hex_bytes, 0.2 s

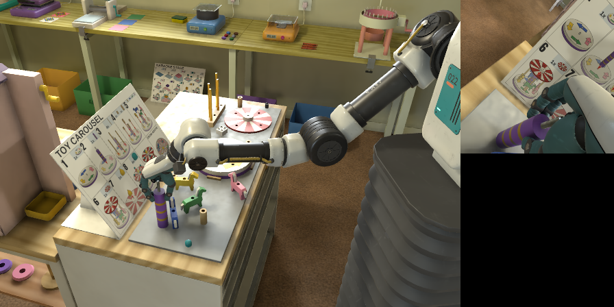R -191 733 830, 0 100 0, -99 0 12, 22, tips 16 28 124, 24 64 125, 6 66 125, -9 40 60, -21 40 54. Base. Camera 1652, 0 58 81, 100 0 0

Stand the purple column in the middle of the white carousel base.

7FA80A7B0800800800EC68008008008008008008008008008018067EF7FC80D7EE800800800
